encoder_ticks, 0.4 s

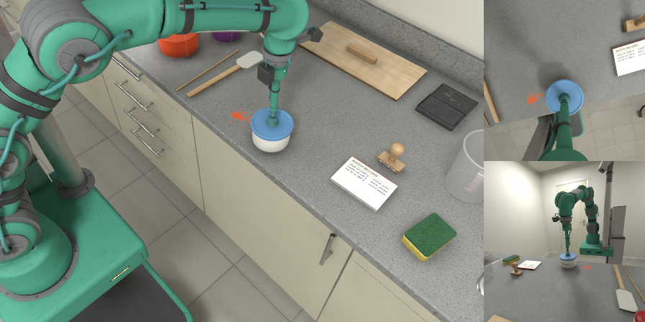R joints -78 20 23 67 -24 83 148, 185 590 58, 0 0 -100, 100 -7 0, 0. Torso joints 500. Camera 622 67 816, -43 42 -80, 69 72 0
1160,2271,2313,2810,1773,2995,3734,0,500

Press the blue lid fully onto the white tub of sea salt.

1159,2271,2318,2813,1777,2984,3738,0,500
